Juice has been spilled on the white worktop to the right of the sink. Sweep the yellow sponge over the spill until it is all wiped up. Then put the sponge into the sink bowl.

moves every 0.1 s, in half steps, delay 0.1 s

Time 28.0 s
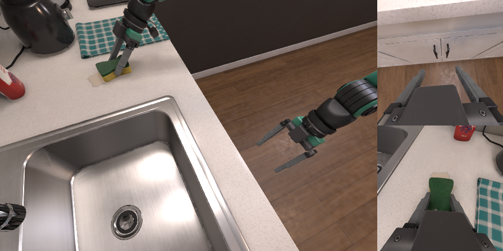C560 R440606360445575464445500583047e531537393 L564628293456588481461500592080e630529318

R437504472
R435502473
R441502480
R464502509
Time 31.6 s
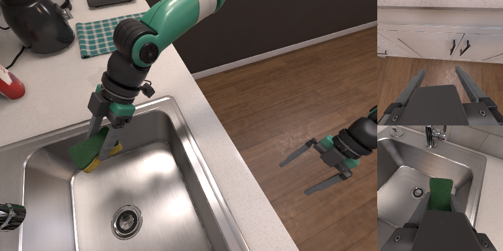C560 R452598282452575455431500573047e522529351 L581628275460588474445500584080e640529312

hold
hold
hold
hold
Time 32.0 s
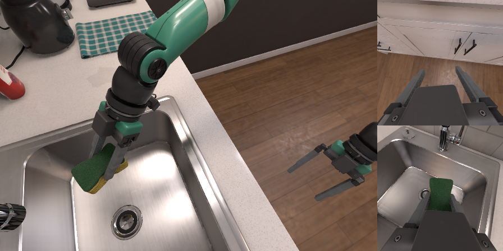C560 R455598275454575453429500570047e524529344 L584629273461588473443500582080e644529310

hold
hold
R500502500 L500502500
R500510500e500510500 L500510500e500510500
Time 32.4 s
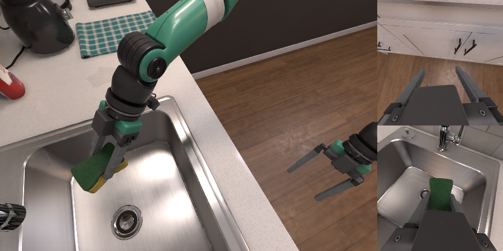C560 R455598275454575453429500570047e524529344 L584628273461588472443500582080e644529311

R500522500e500522500 L500522500e500522500
R500536500e500538500 L500536500e501536501
R500548500e499546499 L500548500e499548499
R500560500e496548496 L500560500e494554497
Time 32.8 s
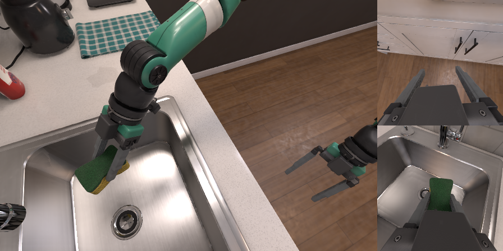C560 R455602275454575453429500570047e524532344 L584633273461588472443500582080e644532311

R500562500e496548496 L500562500e494556497
R500558500e497550497 L500558500e496554498
R500552500e500552500 L500552500e500552500
R500550500e500552500 L500550500e500552500
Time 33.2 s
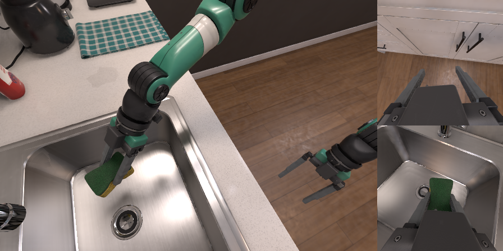C560 R455613275454575453429500570047e523540343 L584644273461588472443500582080e643542310

R500550500e500550500 L500552500e500550500
R500548500e500550500 L500550500e500550500
R500548500e500550500 L500548500e500550500
R500548500e500550500 L500548500e501548501
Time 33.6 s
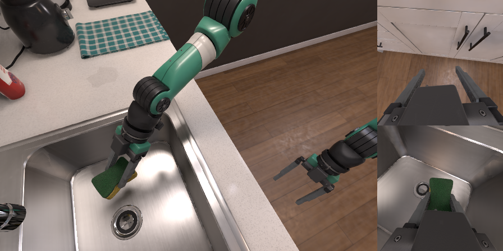C560 R455621275454575453429500570047e523549343 L584653272461588472443500582080e643551310

R500550500e500550500 L500548500e501548501
R500550500e500550500 L500550500e500550500
R500548500e500550500 L500548500e501550501
R500550500e500550500 L500550500e500550500
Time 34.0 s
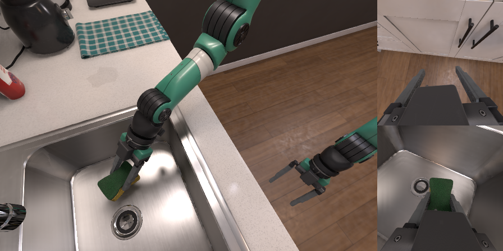C560 R455630275454575453429500570047e523558343 L584661272461588472443500582080e643559310

R500548500e500550500 L500548500e503550500
R500542500e503552503 L500542500e504548502
R499530499e504548504 L500530500e508538503
R500516500
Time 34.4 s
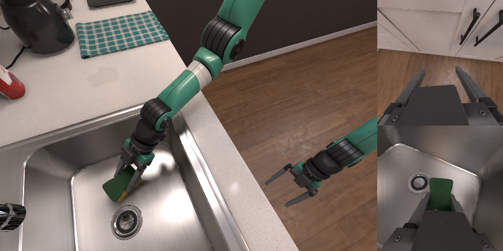C560 R455638275454575453429500570047e524567344 L584669272461588472443500582080e643568310

hold
L500502500
hold
hold
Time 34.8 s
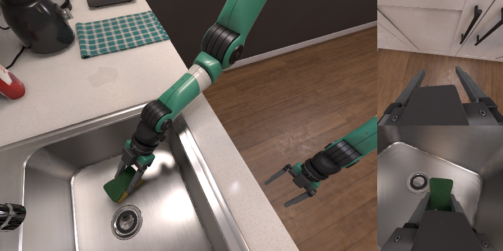C560 R455639275454575453429500570047e524571344 L584670273461588472443500582080e644571311

hold
R501522501507500493500
R503542503513500488500
R501546501513500488500
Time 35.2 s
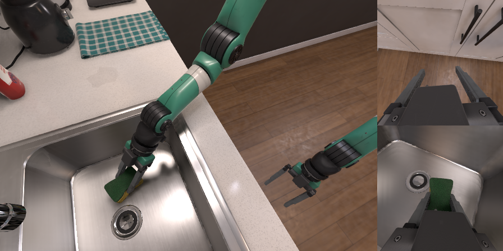C560 R455642275455577455429500570047e523570343 L584670273461588472443500582080e644571311

R501534501507500493533
R501520501
hold
hold
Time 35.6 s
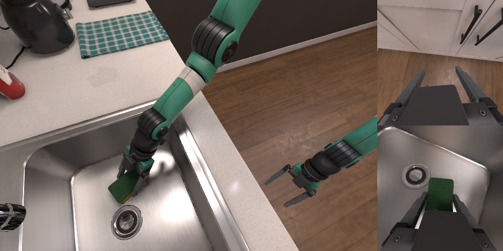C560 R455647275458581458429500570072e518565338 L584670273461588472443500582080e644571311

hold
hold
R500496500
R500478500499500501500
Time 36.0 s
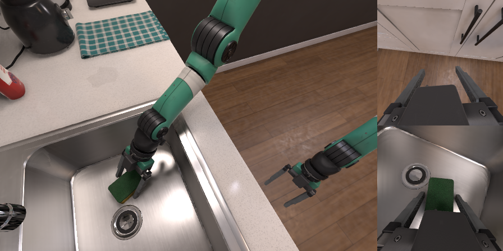C560 R455647275458581458429500570080e517564337 L584671273461588472443500582080e644571311

R499456499496500504500
R499424499491500508500
R499398499487500512500
R499384499485500513500
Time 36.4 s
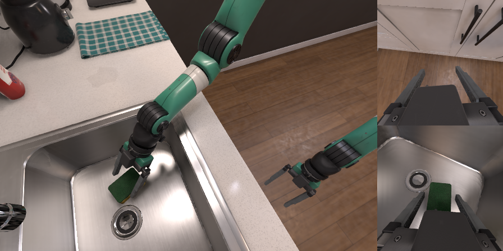C560 R455638275456578456429500570080e522569342 L584671273461588472443500582080e644571311

R499386499485500513500
R497420497490500509500
R499460499494500505500
hold
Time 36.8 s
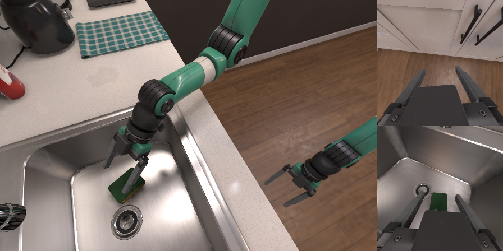C560 R455621275451571450429500570080e528574348 L584671273461588472443500582080e644571311

R500498500
hold
hold
hold
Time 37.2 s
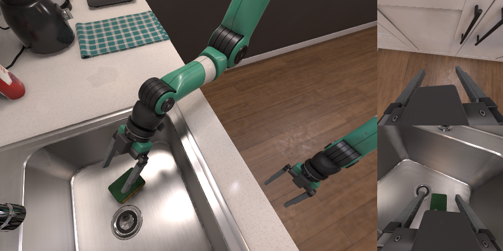C560 R455620275450571450429500570080e529574349 L584671273461588472443500582080e644571311

hold
hold
hold
hold
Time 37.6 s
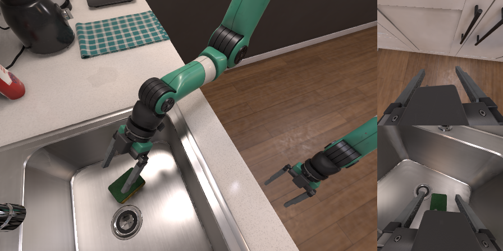C560 R455620275450571450429500570080e529574349 L584671273461588472443500582080e644571311

hold
hold
hold
hold
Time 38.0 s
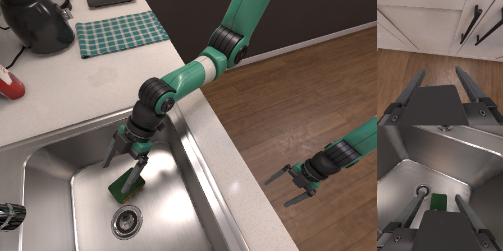C560 R455620275450571450429500570080e529574349 L584671273461588472443500582080e644571311

hold
hold
hold
hold
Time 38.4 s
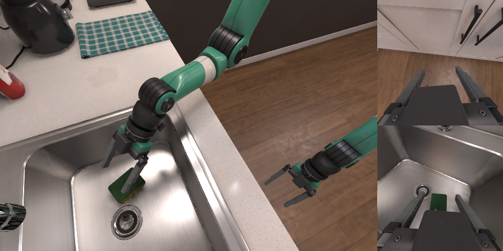C560 R455620275450571450429500570080e529574349 L584671273461588472443500582080e644571311

done
